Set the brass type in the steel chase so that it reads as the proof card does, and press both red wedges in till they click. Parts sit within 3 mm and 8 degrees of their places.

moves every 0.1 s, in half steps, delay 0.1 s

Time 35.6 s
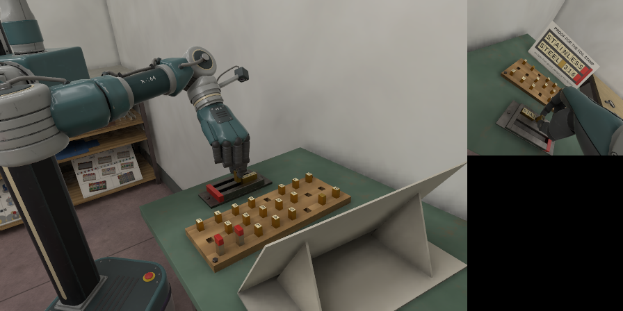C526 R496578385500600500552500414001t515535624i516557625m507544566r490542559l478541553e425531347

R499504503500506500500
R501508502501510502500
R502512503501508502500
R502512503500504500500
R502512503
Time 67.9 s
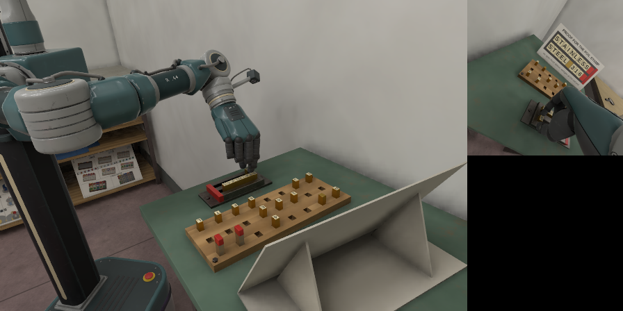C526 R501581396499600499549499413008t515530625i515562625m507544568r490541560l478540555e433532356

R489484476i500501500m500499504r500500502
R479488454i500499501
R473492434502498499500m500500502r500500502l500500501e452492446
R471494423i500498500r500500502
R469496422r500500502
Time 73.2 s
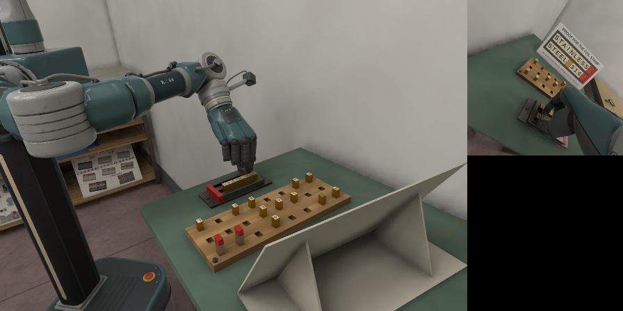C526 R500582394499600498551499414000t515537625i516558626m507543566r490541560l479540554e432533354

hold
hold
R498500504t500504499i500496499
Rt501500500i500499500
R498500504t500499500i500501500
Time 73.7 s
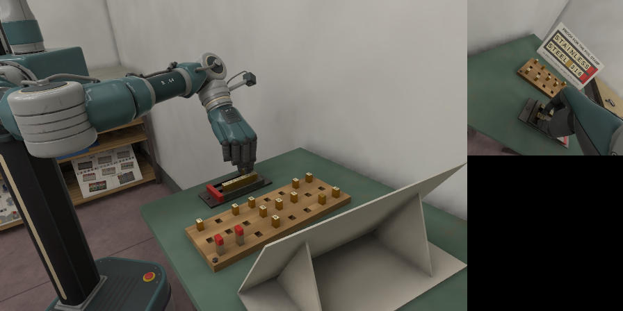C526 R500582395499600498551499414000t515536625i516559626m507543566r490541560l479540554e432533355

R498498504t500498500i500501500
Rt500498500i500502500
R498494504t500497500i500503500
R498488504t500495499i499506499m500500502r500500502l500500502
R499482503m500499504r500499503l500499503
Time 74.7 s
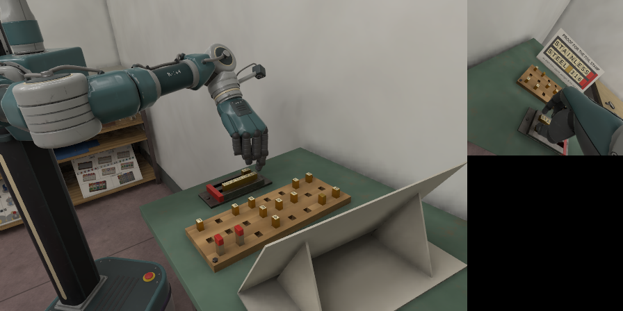C526 R507578393499600499551499414009t515530624i515565625m506542571r490539564l479539558e434530357

R587496475r500501501
R586498474501498497500i500499500r500501501
R581500477m500501502
R559506484
R535512491
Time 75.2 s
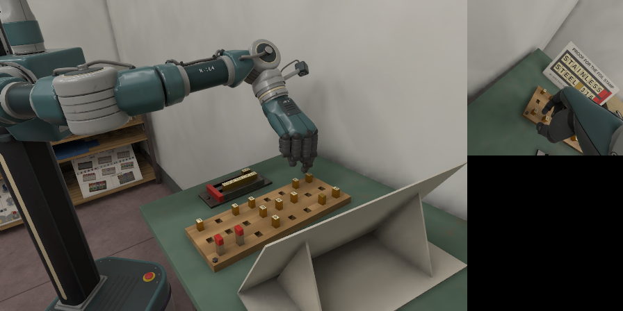C526 R528578386499600500552500414008t515530624i515564625m506543573r490540566l479539559e441531369

R514518496e507506514
R504524499
R499520503
hold
R497500502
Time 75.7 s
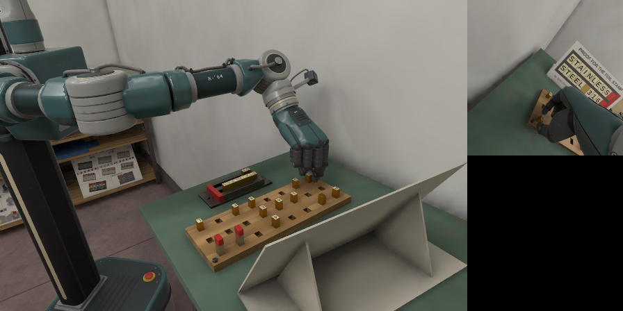C526 R533583385500600500552500414008t515530624i515564625m506543574r490540566l479539559e443533373

hold
hold
R499498503
hold
Rt500502500i500498500
Rt500504500i500495500
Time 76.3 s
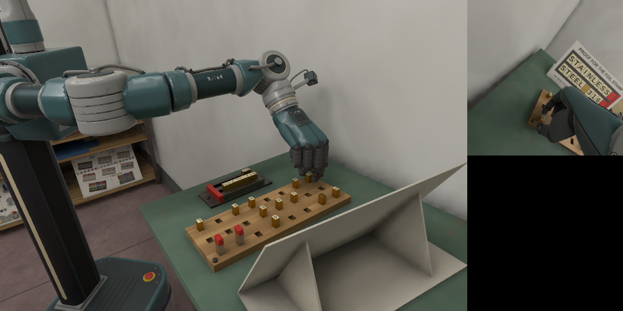C526 R533583385500600500552500414008t515530624i515564625m506543574r490540566l479539559e443533372

Rt500504500
Rt500504500i501495500
Rt500504500i501495500
Rt500501500i500499500
Rt500504498i500496498m500500499r500500499l500500499
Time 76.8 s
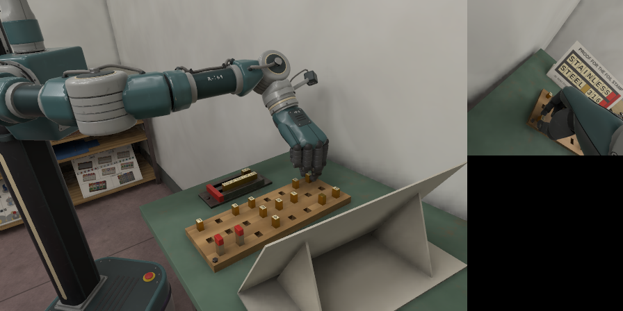C526 R533583385500600500552500414001t515535625i516558626m506543574r490540566l479539559e443533372

Rt501505498i501494498m500500497r500500497l500500497
Rt501506498i501494498
R497488502m500500497r500500497l501500497
R495476503m500500497r500500497
R486464504m500500497l500501498
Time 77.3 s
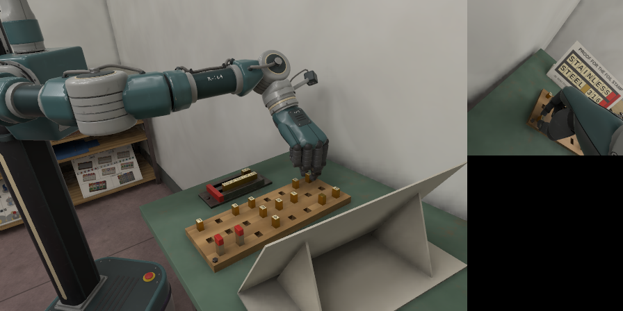C526 R533582385500600500552500414000t515535624i516557625m506544571r490540563l479539556e443532372

R471462507
R441470513m500500497r499501498l500501499
R417482520e467486443
R405490520501500502500
R404496521
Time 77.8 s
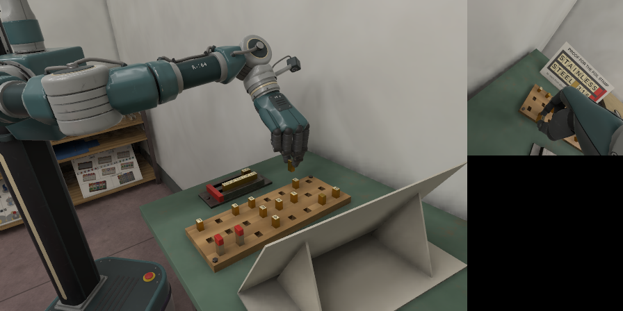C526 R524575387501600500552499414000t515535624i516557625m506544567r490541560l479541554e438529363

R405498523499500503500
R411502521
R432506517
R459512511
R483516507
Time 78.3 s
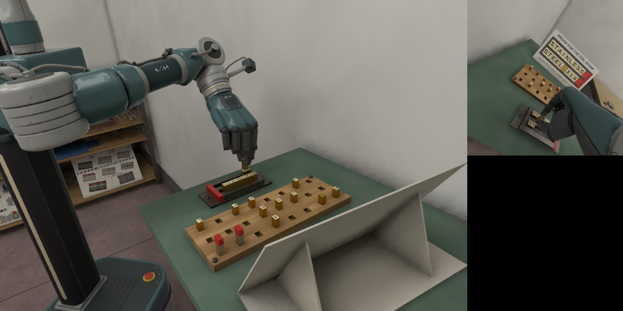C526 R499575392500600499552499415000t515535624i516557625m506544567r490541559l479541554e430529352

R493518504e499502498
R497512502
R498504501
hold
hold
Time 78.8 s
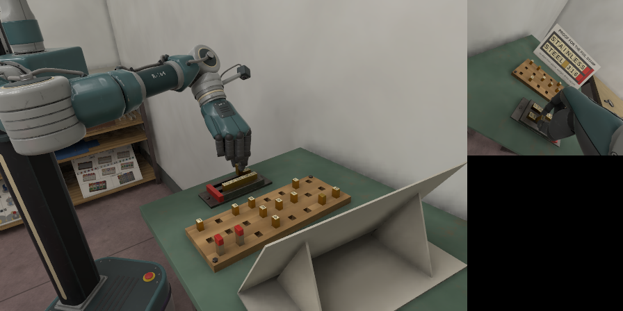C526 R497578393499600499552500414000t515535624i516557625m506544567r490541559l479541554e429530352

hold
R501502504497502499500
R501508504494504499500e507490510
R501512504e506486508
R501512504e502490503
R502510503500502500500
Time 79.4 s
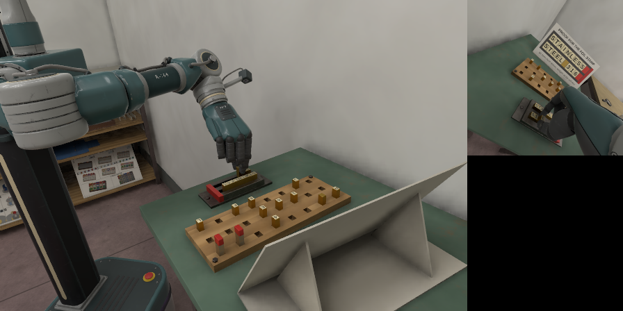C526 R497580393500600497550498414000t515535624i516557625m506544567r490541559l479541554e430529353

R502512503
hold
R501502504
hold
hold
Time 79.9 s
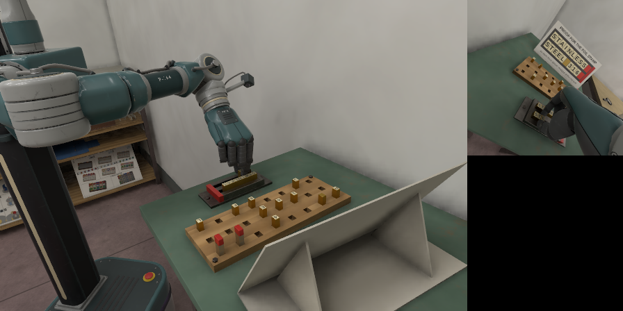C526 R498582393499600497549498413000t515535624i516557625m506544567r490541559l479541554e431529354

hold
Rt500503499i500497499
R498500504t501500500i501500500
Rt500499500i500501500
R498500504t500498500i500502500
R498498504t500498500i499502500
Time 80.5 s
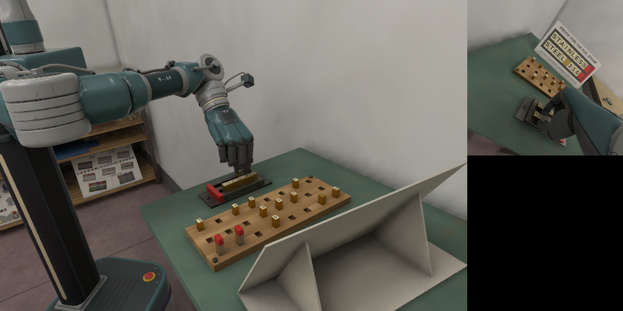C526 R498582393499600497549498413002t515534624i516558625m506544567r490541559l479541554e431529354

R498494504t500497500i499503500
R498488504t500498500i499503500
R498482501t500499500i500503500
R501482490i500502500
R507484474m500500502r500500502l500499502
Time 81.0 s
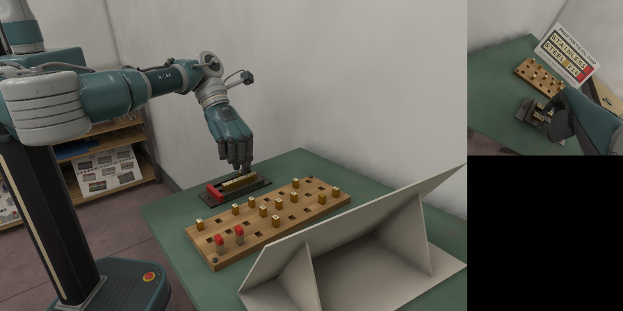C526 R498580394499600497550498413007t515531624i515562625m506544567r490541559l479541554e431528354

R512488446502498499500r500499505l500499504
R518492423m500500502
R521494409502498499500t500499500m500500502r500500504l501499503e467498465
R522496411m500500502r500500502l500500501e466494467
R522498411502498499500m500500502l500500501
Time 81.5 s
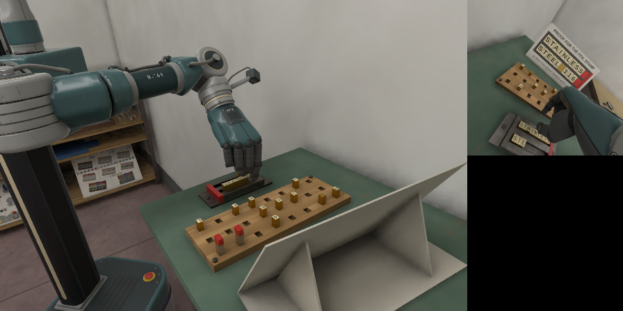C526 R502578378500600498551499414008t515531624i516563625m507544569r490540564l478539558e425527347

R521500416m500500502r500500501
R515504437m500500502
R509510463502500499500m500500502
R503518486m500500502
R499524498m500500502
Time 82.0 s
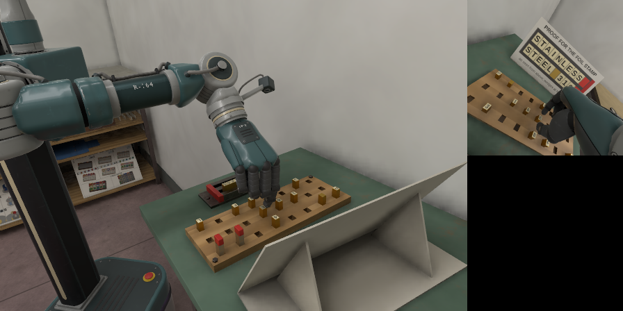C526 R507579359500600500551500414008t515530624i516563625m507543572r490540566l478539559e419528342

R498518501
R498510501
hold
hold
hold
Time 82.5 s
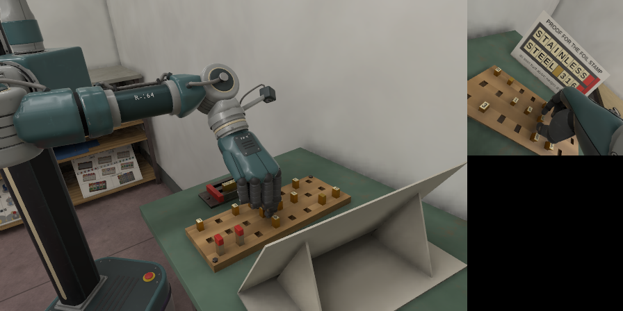C526 R507583358500600500551500414008t515530624i516563625m507543574r490540566l478539559e419530341

Rt500504500i500496500
hold
Rt500504500i500495500
Rt500504500i501495500
Rt500504500i501495500
Rt500501499i500498499
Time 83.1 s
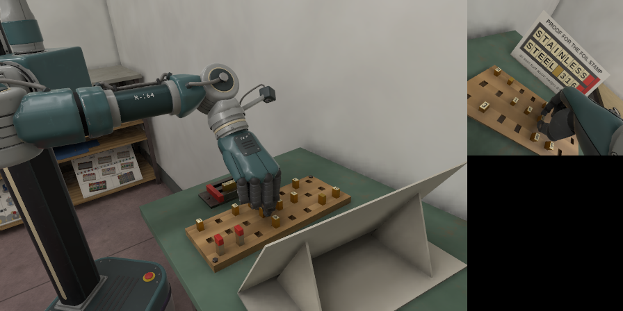C526 R507583359500600500551500414002t515534624i516558626m507543574r490540566l478539559e419530341

Rt501505498i501494497m500500498r500500498l501500499
Rm500500497r500500497l501500497
R499492503t501506499i501495499m500500497r500500497
R498482504m500500497r500500497l500500498
R497470509m500500497r500500497l500500498
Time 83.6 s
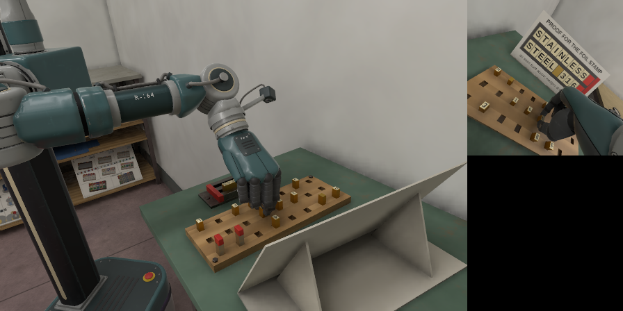C526 R507583359500600500551500414001t515535624i516557625m507544571r490540563l479539557e419530342

R491462518m500500497l500501498
R483464540e503480505
R477474566i500494498m500500498r500501499l500501499e509480511
R469486583
R468494589
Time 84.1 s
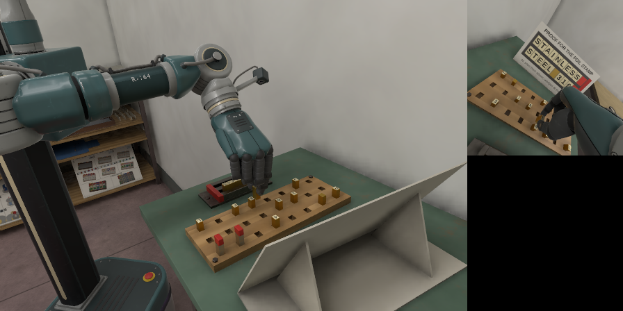C526 R504575366500600500551500414000t515535624i516557626m507544567r490540560l478541554e420526343

R467498587
R467500587
R472504574
R481508551
R491512526e507502507
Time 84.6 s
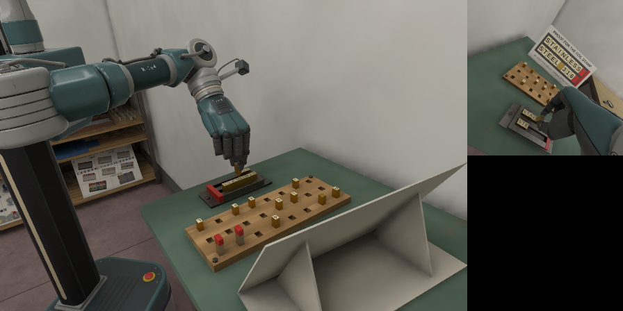C526 R496575388500600500551500414000t515535624i516557626m507544567r490541560l478541554e426526348

R495516511e501500502
R498514504e499502498
R499508503e499504498
Re499502498
hold
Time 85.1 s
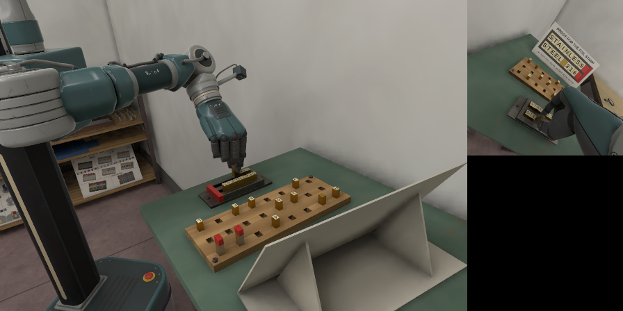C526 R495578391500600500551500414000t515535624i516557626m507544567r490541560l478541554e427526350

hold
R499504503499500498500
R501508502501502497500
R501512502
R502512503
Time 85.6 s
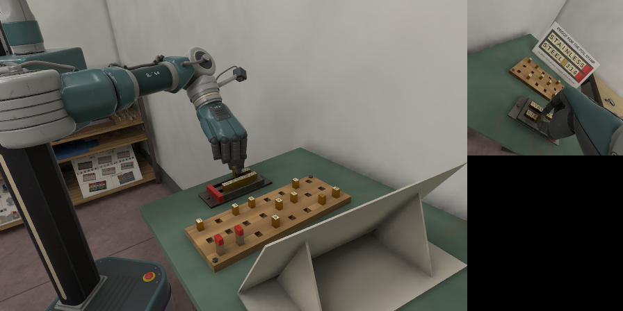C526 R495579391501600500551500414000t515535624i516557626m507544567r490541560l478541554e428527350

R501512504
R502510506
R502506503
R502502503
hold
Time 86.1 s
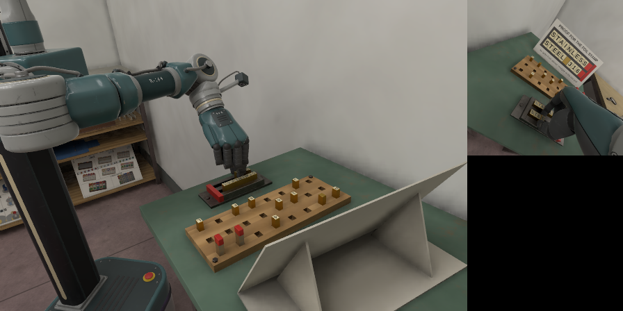C526 R496582392501600501551500414000t515535624i516557626m507544567r490541560l478541554e428529350

hold
R501500504t500504499i500496499r500501499
Rt500501500i500499500r500500499
R499500506t500499500i500501500r500499500
Rt501499500r500500501
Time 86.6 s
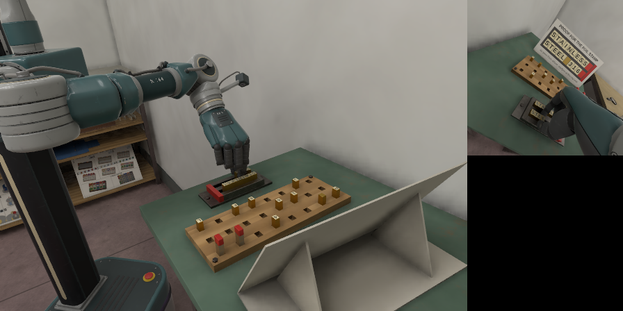C526 R496582392501600501551500414002t514534625i516557626m507544567r490541559l478541554e429529351

R498498504t501498500i500502500
R498494504t501497500i500502500
R498488504t500496500i499504500
R497482499i499504500
R493482490t500499500
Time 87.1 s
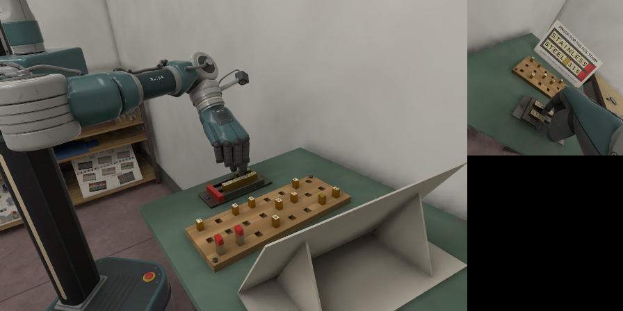C526 R496581393501600501551500414007t515530625i515561626m507544567r490541560l478541554e429529351

R487484477m500500502r500500502l500499502
R476490453498500501500m500500505r500498503l501498503
R468492430r500498503
R466494420m499500505r500499503l501499503e436496444
R466496420m499500502l500500502
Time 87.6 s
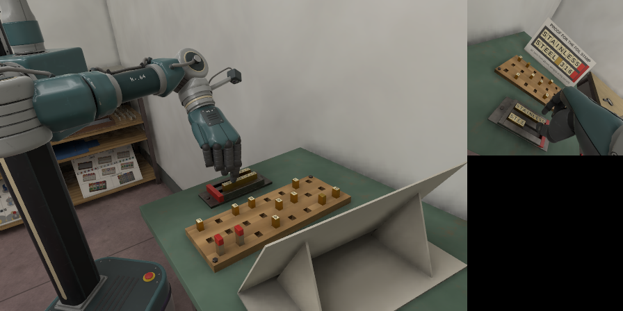C526 R491578380501600500551500414009t515530625i515564626m507544571r490539563l479539557e421528344

R464498421m500500502
R464500421498498501500m500500501r500501501l500500501
R465500420l500500501
R466500424e431504465
R475504445e447502475
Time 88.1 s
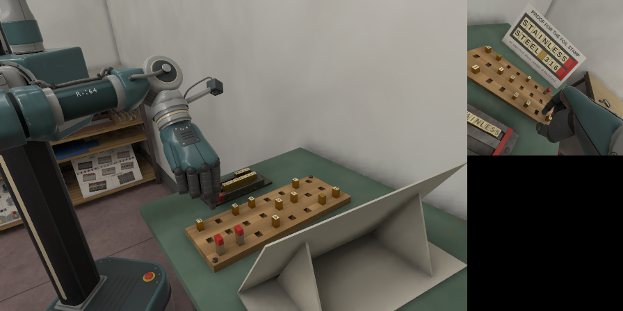C526 R483578361500600500552500414009t515530625i515564626m506543574r490540565l479539559e403528331

R484510470e469502487
R493520490
R498524497
R498518501
R498508501
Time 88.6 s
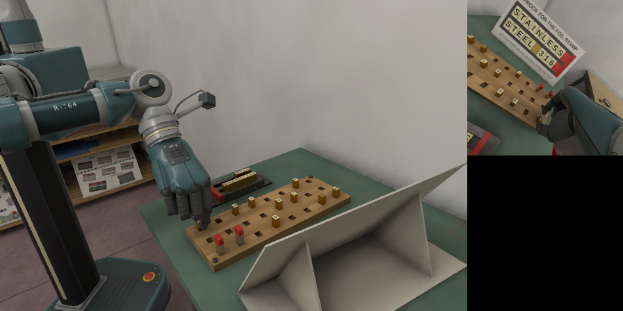C526 R479582352500600500552500414009t515530625i515564626m506543574r490540566l479539559e396530328

hold
hold
hold
Rt500506500i501493500
hold
Rt500506500i501492500
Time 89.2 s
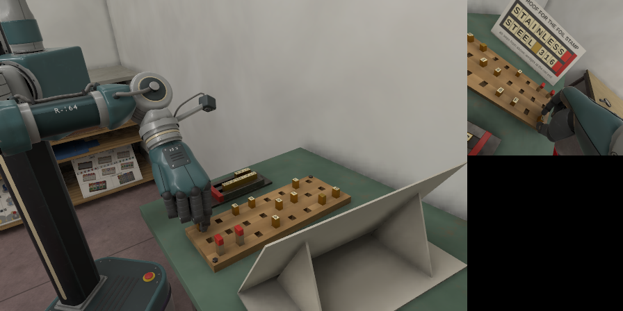C526 R479583352500600500551500414004t515533625i516560626m506543574r490540566l479539559e396530328

Ri501494500
Rt500505498i501493497
Rt500506498i501492497m500500497r500500497l501501498
R499494503t501507497i501494497
R499484503m500500497r500500497l501500497
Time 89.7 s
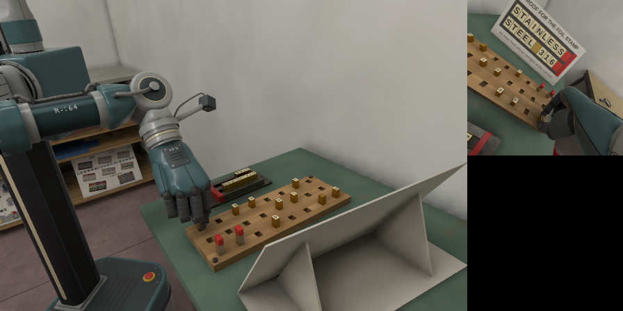C526 R479583352500600500551500414001t515534625i516556626m506544572r490540564l479539558e396530328

R501470509t501506498m500500497r500500497l500500498
R504462521
R514464546m500500497r500501498l500501498
R525474577
R534486598e576486541
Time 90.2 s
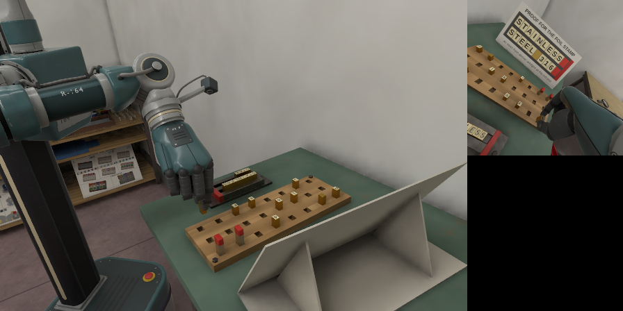C526 R481575359501600500551500414000t515535624i516557626m506544568r490541560l479540555e400528330

R536494604e577486547
R536498601e576490553
R533500600
R528502585502500499500
R519508557
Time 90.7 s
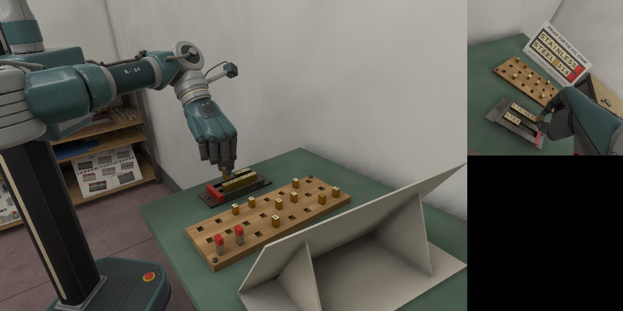C526 R491575385500600500551499414000t515535624i516557626m506544567r490541560l479540554e420525343

R507512529
R501516512
R501514504
R499508503
hold
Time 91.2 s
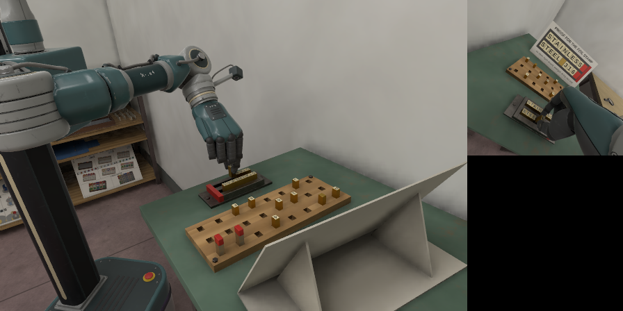C526 R493578390501600500551500414000t515535624i516557626m506544567r490541560l479540554e426527348

hold
hold
R499504503498502501500
R501508504497504502500
R502512503497504502500
R502514503
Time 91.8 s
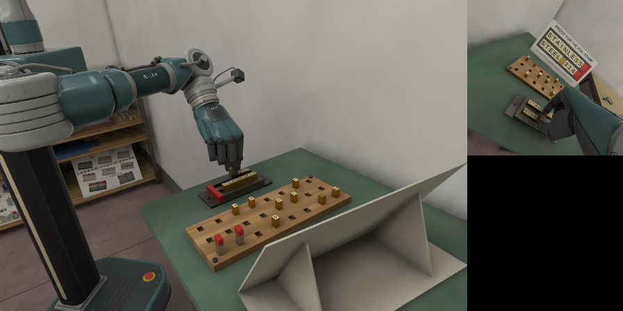C526 R493579390500600499550499414000t515535624i516557626m506544567r490541560l479540554e427528349

R502512503
R503510505
hold
R501502504
hold
